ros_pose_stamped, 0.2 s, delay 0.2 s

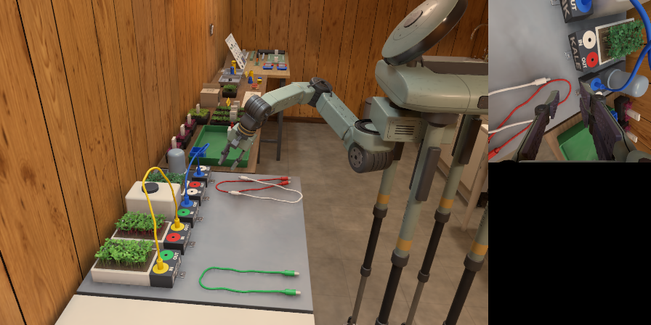R 709 -47 138, 41 -14 -90, 86 -25 43, 34. Base. Camera 560 1157 751, 7 -89 -45, -100 -9 2
pose: {position: {x: 0.7094, y: -0.0473, z: 0.1384}, orientation: {x: 0.782, y: 0.582, z: 0.124, w: 0.184}}
gripper: {position: 0.0344}
base: {forward: 0.0000, left: 0.0000, turn_left: 0.000}

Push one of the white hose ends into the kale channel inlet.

pose: {position: {x: 0.6906, y: -0.0446, z: 0.1238}, orientation: {x: 0.543, y: 0.822, z: 0.058, w: 0.162}}
base: {forward: -0.0001, left: 0.0000, turn_left: 0.000}
